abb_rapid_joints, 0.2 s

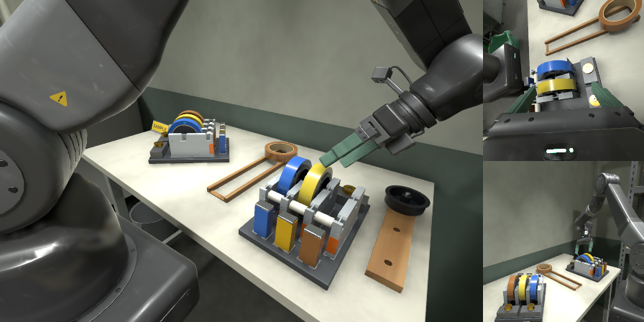R joints 36 51 70 24 93 -114, 448 -242 132, -18 64 -75, 91 -18 -37, 110. Torso joints 463. Base. Camera 21 -290 331, 75 47 -46, 54 -84 1
MoveAbsJ [36.0,51.2,70.1,24.5,93.3,-114.0], vmax, fine, tool0;
g_MoveTo 110.0;
Set_torso [463.2];
Set_base [0.0,0.0,0.0];

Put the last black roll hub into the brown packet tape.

MoveAbsJ [35.1,51.3,66.1,19.2,87.1,-109.1], vmax, fine, tool0;
g_MoveTo 70.0;
